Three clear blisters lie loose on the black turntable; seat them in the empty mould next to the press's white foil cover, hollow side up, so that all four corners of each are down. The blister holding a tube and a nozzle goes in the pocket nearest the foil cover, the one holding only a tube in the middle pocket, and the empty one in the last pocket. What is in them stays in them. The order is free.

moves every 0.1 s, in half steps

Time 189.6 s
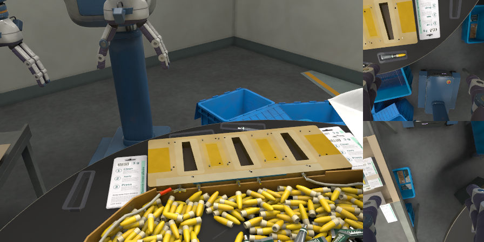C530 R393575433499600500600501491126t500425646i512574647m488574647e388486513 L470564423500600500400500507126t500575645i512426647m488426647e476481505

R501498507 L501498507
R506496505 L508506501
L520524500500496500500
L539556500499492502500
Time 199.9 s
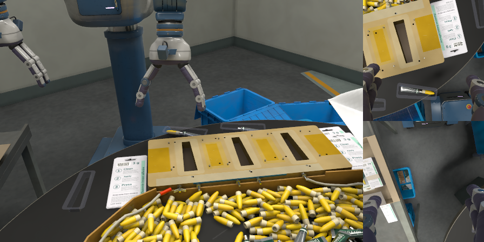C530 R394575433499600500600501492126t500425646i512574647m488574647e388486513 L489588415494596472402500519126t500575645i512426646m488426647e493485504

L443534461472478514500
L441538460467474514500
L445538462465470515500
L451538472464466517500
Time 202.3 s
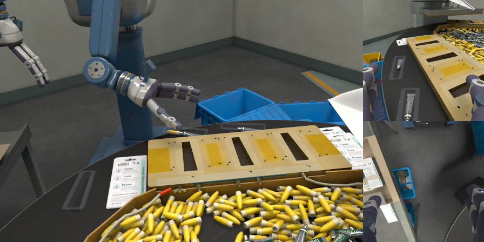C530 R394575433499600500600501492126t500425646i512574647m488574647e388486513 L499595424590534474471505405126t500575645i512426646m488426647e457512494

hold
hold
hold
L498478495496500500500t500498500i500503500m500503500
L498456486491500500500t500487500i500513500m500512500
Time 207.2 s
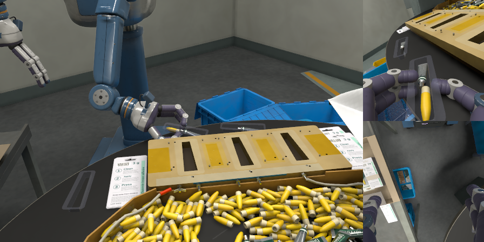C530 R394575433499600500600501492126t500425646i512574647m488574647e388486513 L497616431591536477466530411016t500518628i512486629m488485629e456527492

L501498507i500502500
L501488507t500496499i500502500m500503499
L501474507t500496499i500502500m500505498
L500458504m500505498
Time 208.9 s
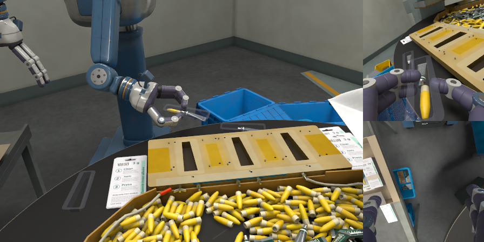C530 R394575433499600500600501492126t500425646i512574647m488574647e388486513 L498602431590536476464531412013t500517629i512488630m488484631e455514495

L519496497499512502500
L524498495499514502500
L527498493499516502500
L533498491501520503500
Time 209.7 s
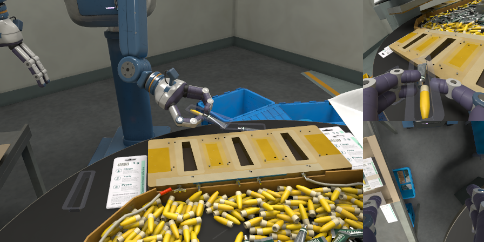C530 R394575433499600500600501492126t500425646i512574647m488574647e388486513 L513602424578539451439531427013t500517629i512488630m488484631e469506493

L553498484501530503500
L554498482501532503500
L557496481501532503500
L554496482502530501500m500505498
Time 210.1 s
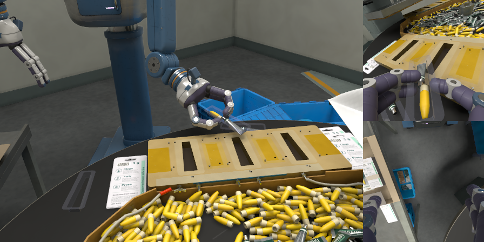C530 R394575433499600500600501492126t500425646i512574647m488574647e388486513 L524602419564542436424530443013t500517629i512488630m488484631e487502494

L554498482502530501500
L554498482502530501500
L558496484501530503500
L556496483502530501500
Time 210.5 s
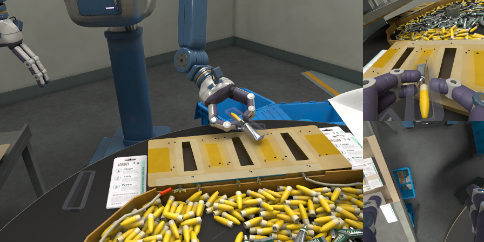C530 R394575433499600500600501492126t500425646i512574647m488574647e388486513 L534602414549543424413529461013t500517629i512488630m488484631e507503498

L556496483502532501500
L558496482502532501500
L558496484504530502500t500496498i500501499
L556494483504530502500i500502499m500506497
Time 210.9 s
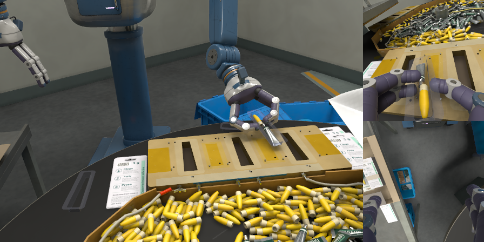C530 R394575433499600500600501492126t500425646i512574647m488574647e388486513 L545602409530546416406529482013t500517629i512489629m488484631e525506506

L552494486502528501500
L546494490502524501500t500495498m500507497
L540494494502522501500
L535494496502518501500
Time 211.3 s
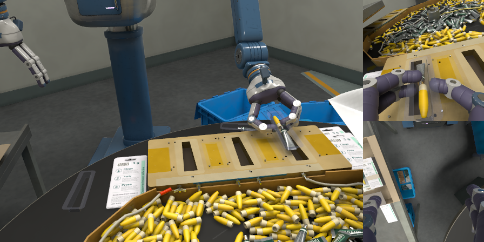C530 R394575433499600500600501492126t500425646i512574647m488574647e388486513 L554602406515547413404528499012t500516629i512490629m488484631e533510511

L528496497503514499500
L521496498501512498500
L514494502500508500500
L509496504500506500500
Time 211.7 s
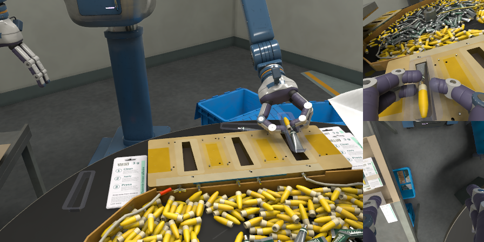C530 R394575433499600500600501492126t500425646i512574647m488574647e388486513 L558602404508548413404528506012t500516629i512490629m488484631e535513512

hold
L501496507
hold
hold
L499494506
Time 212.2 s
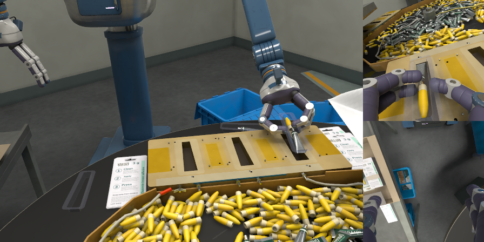C530 R394575433499600500600501492126t500425646i512574647m488574647e388486513 L558602404507548412404529507012t500516629i512490629m488484631e535514511

L500496504
L500500504
L500506504
L500512504
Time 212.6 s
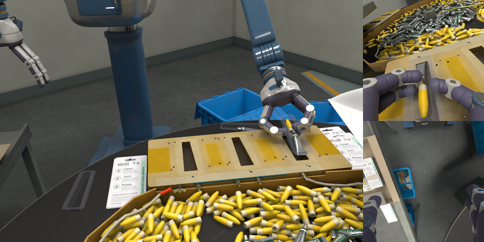C530 R394575433499600500600501492126t500425646i512574647m488574647e388486513 L559603403507548412404529507012t500516629i512490629m488484631e534515510

L499514506
L499512506
L500510504
L500504504
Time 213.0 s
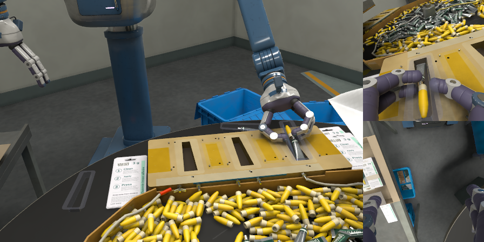C530 R394575433499600500600501492126t500425646i512574647m488574647e388486513 L559607402507548412404529507012t500516629i512490629m488484631e533518508

L500498504t500497498m500506497
L500496504501498503500t500499499m500502499
L500496504500496504500t500501500i500499500m500499500
L499496506499496508500t500503500i500497500m500497500
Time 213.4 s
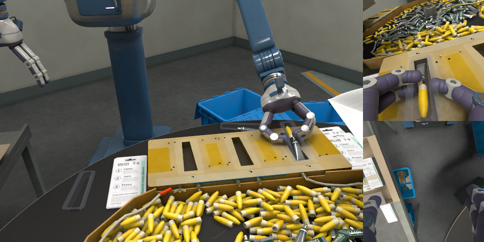C530 R394575433499600500600501492126t500425646i512574647m488574647e388486513 L559607402507548413404526506013t500517629i512490629m488483631e532519508

L500496509500494511500t500501500i500499500m500499500
L500494509500494511500t500502500i500497500m500498500
L500492509499494508500t500505500i500492500m500495500
L500494509499496508500t500513501i500484501m500488499
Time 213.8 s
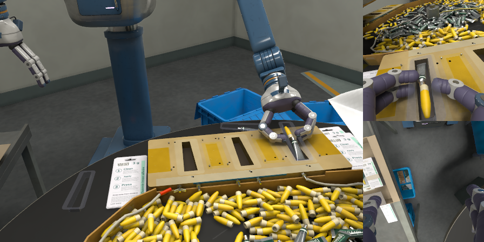C530 R394575433499600500600501492126t500425646i512574647m488574647e388486513 L559607402507548413402519502022t500521629i512484629m488479631e532519508

L500494509499496506500t500504500i500492501m500497499
L499492508499496506500t500510501i500487502m500490500
L499490508i500491501
hold
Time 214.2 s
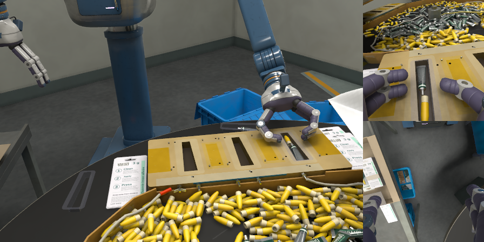C530 R394575433499600500600501492126t500425646i512574647m488574647e388486513 L559606402507548413401515500045t500532630i512470631m488469631e533518508

L500494509500500500500
Lt500501499m500499500
Li500499500
hold
L499492508
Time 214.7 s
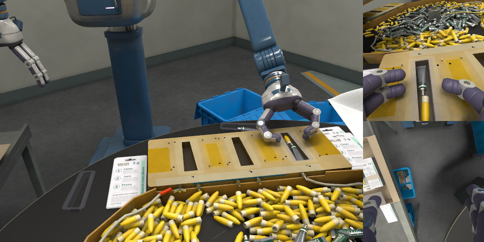C530 R394575433499600500600501492126t500425646i512574647m488574647e388486513 L559606402507548413401515501048t500534629i512468631m488468631e533518508

L499484508
L497468503497498501500
L494452493492498503500
L489428480487496505500
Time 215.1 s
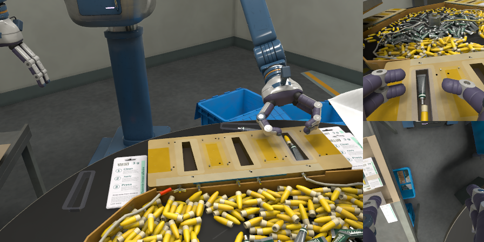C530 R394575433499600500600501492126t500425646i512574647m488574647e388486513 L558599399507545411401513499049t500534629i512468631m488468631e533515509

L483408468480494504500
L479394460475492506500
L477390459472490509500
L474386460471488511500
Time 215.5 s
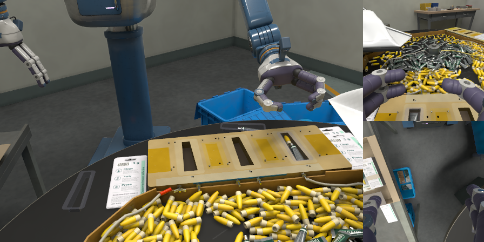C530 R394575433499600500600501492126t500425646i512574647m488574647e388486513 L554577390510529405401506491049t500534629i512468631m488468631e531508509

L475388463470484513500
L477400468470480513500
L478422477475476513500
L480448487479474513500
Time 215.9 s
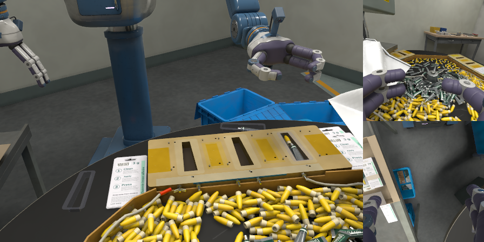C530 R394575433499600500600501492126t500425646i512574647m488574647e388486513 L549558382522512403403493477049t500534629i512468631m488468631e524502507

L485472495483470514500
L491490505486468511500
L492500512491466511500
L495506520493464510500
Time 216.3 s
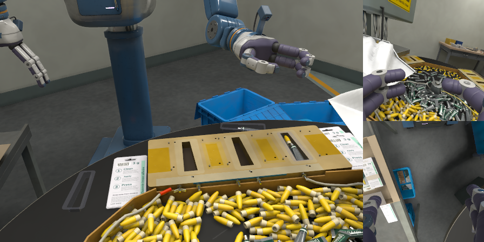C530 R394575433499600500600501492126t500425646i512574647m488574647e388486513 L547557382543507410412481456049t500534629i512468631m488468631e514500502

L497512527498462510500
L494520537501462507500
L493530545505460509500
L493544556509458509500
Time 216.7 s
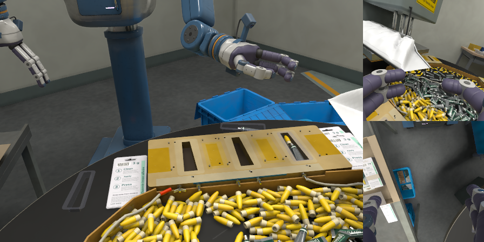C530 R394575433499600500600501492126t500425646i512574647m488574647e388486513 L546562390565511425428477434049t500534629i512468631m488468631e504500498

L490558566514458508500
L485580579521458507500
L481596590526458505500
L478606598531460505500
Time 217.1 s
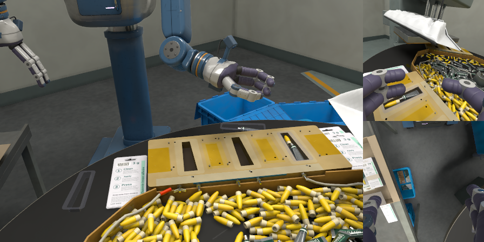C530 R394575433499600500600501492126t500425646i512574647m488574647e388486513 L542580406583524450452486414049t500534629i512468631m488468631e494503494

L478608602531462503500
L478600598530468502500
L481590592530474502500
L483578582526478501500
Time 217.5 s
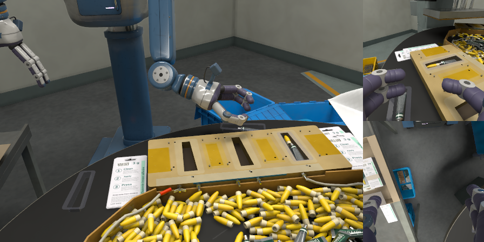C530 R394575433499600500600501492126t500425646i512574647m488574647e388486513 L538601426591533474471506404049t500534629i512468631m488468631e486512491

L487564573522482501500
L491544555517488501500
L495524535510494502500
L499510517504496500500
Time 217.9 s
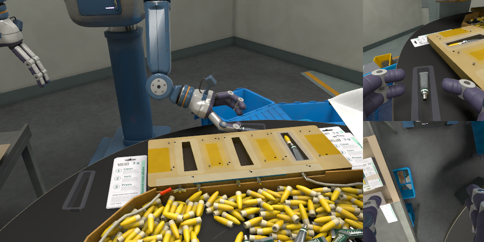C530 R394575433499600500600501492126t500425646i512574647m488574647e388486513 L536610435592536484478515404049t500534629i512468631m488468631e483518490

hold
L500498504500500500500
L500496504
hold
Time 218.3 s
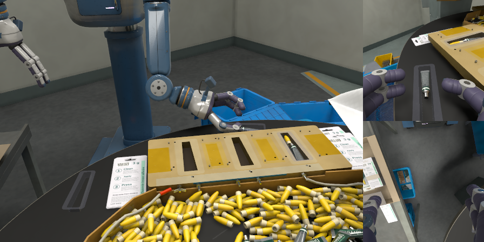C530 R394575433499600500600501492126t500425646i512574647m488574647e388486513 L536610435592536485478516404049t500534629i512468631m488468631e483518489

hold
L503498503
L504502502
L504510502
L503516503
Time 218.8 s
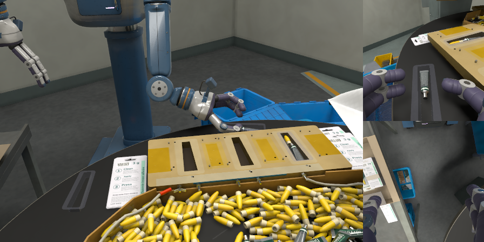C530 R394575433499600500600501492126t500425646i512574647m488574647e388486513 L536611435592536485478516404049t500534629i512468631m488468631e483520489

L503518503
L501518503t500494500i500506500m500506500
L500514504t500488500i500512500m500512500
L500510504i500512500m500512500
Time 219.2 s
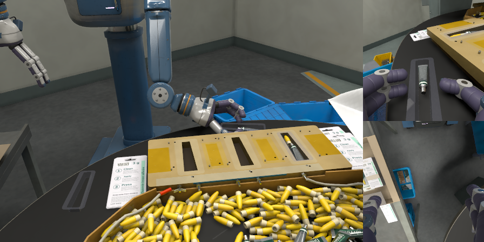C530 R394575433499600500600501492126t500425646i512574647m488574647e388486513 L536616435592536485478516404038t500528630i512473631m488473631e483524489

L500502504503502499500t500489500i500512500m500513500
L502498505507502499500t500501499i500500499m500501499
L502496505507502499500t500501499i500499499m500501498
L502498505507502499500t500499498i500500499m500502497
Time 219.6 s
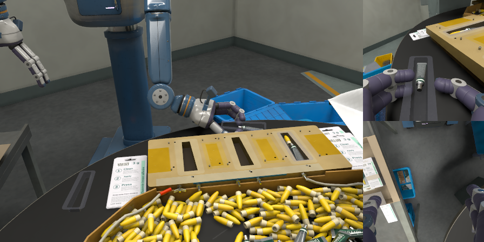C530 R394575433499600500600501492126t500425646i512574647m488574647e388486513 L537616435592536485477519405027t500524629i512480630m488479631e483525489

L500498504507502499500t500497498i500502499
L500496504507502499500t500495498i500504499m500505499
L500496504507502499500i500504499
L500498504507504499500t500496499
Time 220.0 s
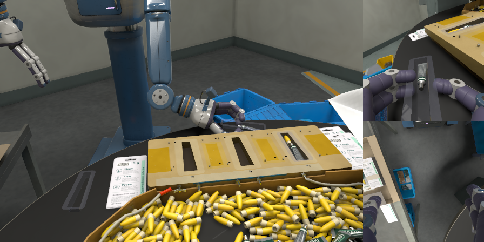C530 R394575433499600500600501492126t500425646i512574647m488574647e388486513 L536616434592536486476524406020t500520628i512483629m488482630e483525489

L500498504510504498500t500498500i500501500
L502498505512504499500t500499501
Lt500498500i500501500m500502500
Lt500497500i500502500m500503500
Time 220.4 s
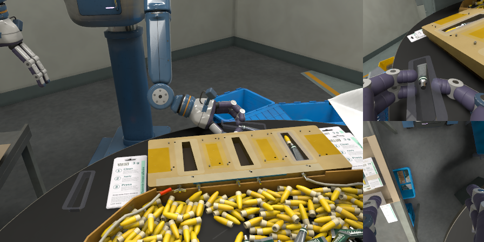C530 R394575433499600500600501492126t500425646i512574647m488574647e388486513 L536616434592536486474530408018t500519628i512484629m488484629e483525489

L500500509503500499500t500496499i500503500
Li500503500m500503499
hold
L501496507t500496499i500502500m500505499
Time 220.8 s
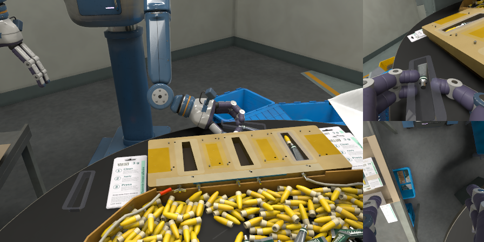C530 R394575433499600500600501492126t500425646i512574647m488574647e388486513 L536616434592536486474530408015t500518629i512487629m488485630e483525489

L501488507i500502500
L502474505t500495498m500505498
L502458505t500497499m500505498
L502448505i500500501
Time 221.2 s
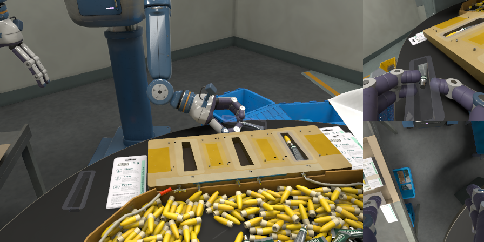C530 R394575433499600500600501492126t500425646i512574647m488574647e388486513 L536612434592536486474531409013t500517629i512489629m488485631e483520489

L500446504
L500454504
L501464503
L503478503
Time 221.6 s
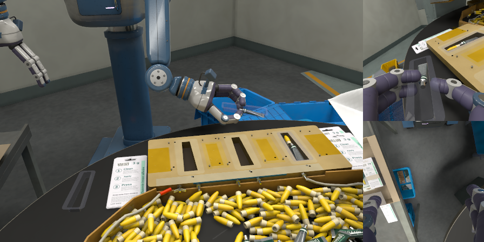C530 R394575433499600500600501492126t500425646i512574647m488574647e388486513 L536603434592536486474531409013t500517629i512489630m488485631e484512491

hold
Lt500496499i500501500m500506498
hold
Li500501499m500506497
L500498504500502500500
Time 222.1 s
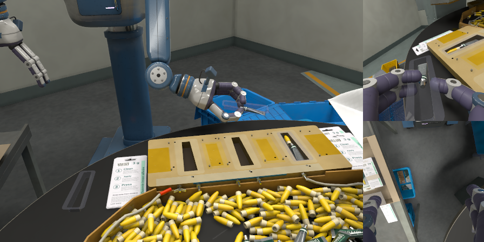C530 R394575433499600500600501492126t500425646i512574647m488574647e388486513 L536602434592536486474531409012t500517630i512490629m488485631e484511491

L498498499500506500500t500496498
L499496493500514500500m500507496
L497496483499524502500
L495496476500536504500
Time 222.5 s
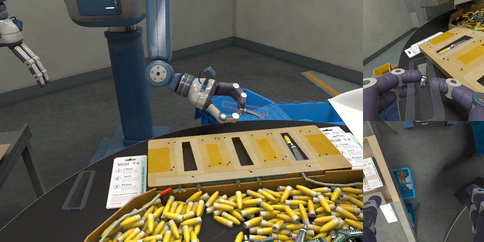C530 R394575433499600500600501492126t500425646i512574647m488574647e388486513 L536602431589537474462531413012t500517630i512490629m488485631e485510491

L494496469500544504500
L494496460502552505500
L495498458503556503500t500495498i500501500
L494498456503558503500m500508496
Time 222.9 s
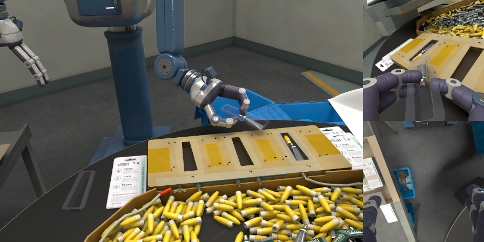C530 R394575433499600500600501492126t500425646i512574647m488574647e388486513 L533602421572540444432531434012t500517630i512490629m488485631e492505493

L493498457503558503500
L495496456505558504500
L496496455505558504500
L498496455503558503500
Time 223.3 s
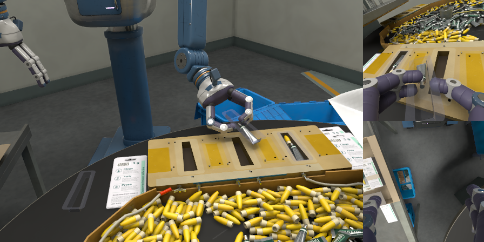C530 R394575433499600500600501492126t500425646i512574647m488574647e388486513 L530602410543544421410530468012t500517630i512491629m488485631e506503497

L497496457504556502500
L499496462504550502500
L500496470504542502500
L502496481504530502500
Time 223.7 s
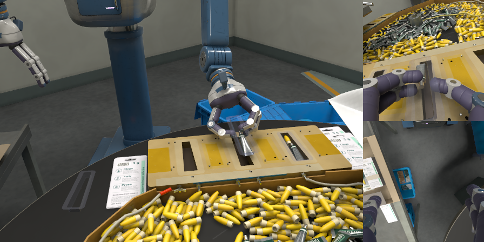C530 R394575433499600500600501492126t500425646i512574647m488574647e388486513 L529602401514547413404529500012t500517630i512491629m488485631e518506501

L502496490503520499500
L503496497500510500500
L502496501500504500500
hold
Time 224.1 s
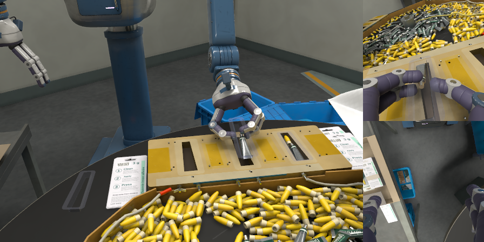C530 R394575433499600500600501492126t500425646i512574647m488574647e388486513 L529602400508548412405529507012t500517630i512491629m488485631e520507502

hold
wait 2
L502500505
L500504504
L500510504
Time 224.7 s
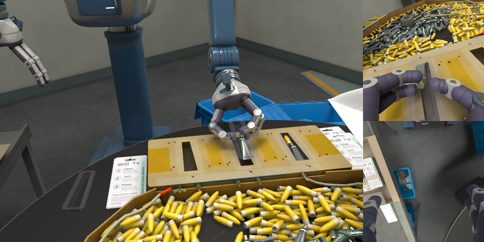C530 R394575433499600500600501492126t500425646i512574647m488574647e388486513 L529603400508548412405529507012t500517630i512491629m488485631e519508502

L502514505
L502514505
L501512503
L502508501
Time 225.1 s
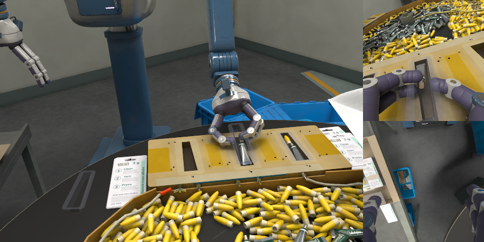C530 R394575433499600500600501492126t500425646i512574647m488574647e388486513 L529606399508548412404529507012t500517630i512491629m488485631e518510500

L503504499
Lt500496498m500506497
L503498503499498502500t500499499m500502499
L503498503500498504500t500501500i500499500m500499500
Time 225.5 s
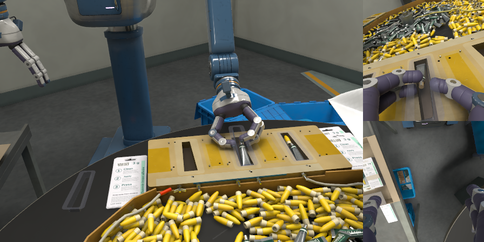C530 R394575433499600500600501492126t500425646i512574647m488574647e388486513 L529607399508547412404528506012t500517630i512491629m488484632e518511500

L503496503499496508500t500504500i500497500m500497500
L502496505498494510500t500501500i500499500m500499500
L502496505500494511500t500502500i500497500m500498500
L502494505500496511500t500505500i500492501m500495500
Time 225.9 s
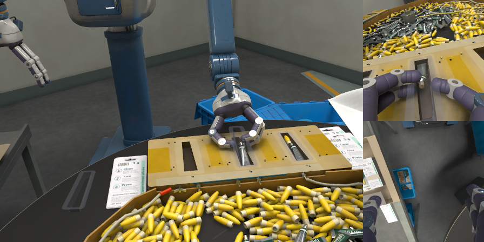C530 R394575433499600500600501492126t500425646i512574647m488574647e388486513 L529607398508548412402521503016t500519630i512489629m488483632e518511500

L502494505499496508500t500513501i500483501m500488499
L502494505499496506500t500504500i500492501m500497499
L502492505499496506500t500509501i500487501m500490500
Li500491501
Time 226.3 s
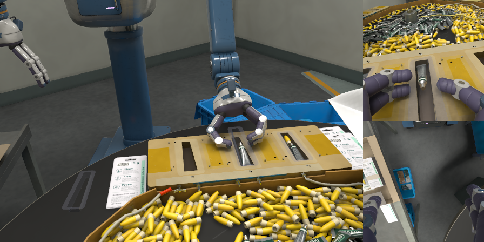C530 R394575433499600500600501492126t500425646i512574647m488574647e388486513 L529606398507548412401516500035t500528630i512476630m488474631e518511500

L501494507499498502500m500493500
L500494504499500502500t500503500i500496500
L500496504t500501499
hold
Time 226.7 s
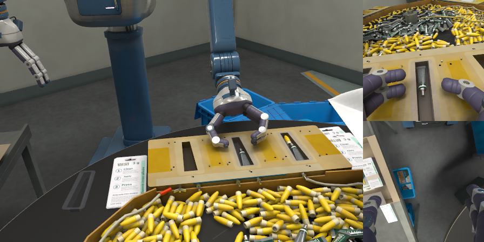C530 R394575433499600500600501492126t500425646i512574647m488574647e388486513 L529606398507547412401514500048t500533630i512468631m488468631e518511500

hold
hold
L502492505
L502486505
L498478499
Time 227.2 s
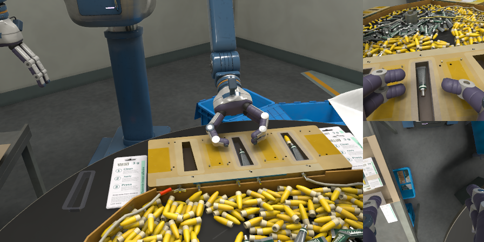C530 R394575433499600500600501492126t500425646i512574647m488574647e388486513 L529605398507547412401514500049t500533630i512468631m488468631e519510501

L493472492499500497500
L482468481495498496500
L472468470494498495500
L456472461493500492500
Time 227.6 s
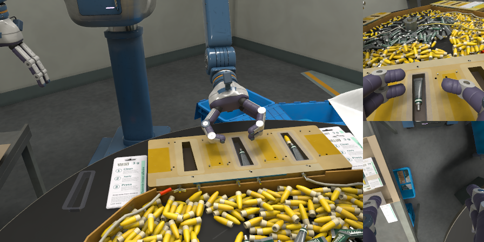C530 R394575433499600500600501492126t500425646i512574647m488574647e388486513 L526599394509545411401517499049t500533630i512468631m488468631e515508499

L442476452493500492500
L427484452493500492500
L412490452493500492500
L398498459494502495500
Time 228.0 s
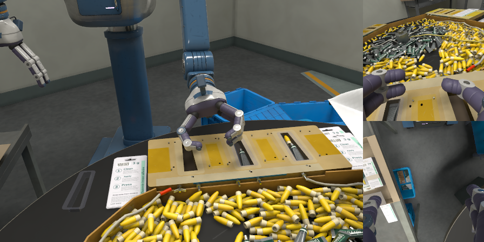C530 R394575433499600500600501492126t500425646i512574647m488574647e388486513 L511596383511540409403522498049t500533630i512468631m488468631e500510493

L389502464493502497500
L383506472492502499500
L374510479494504499500
L363516489495506502500
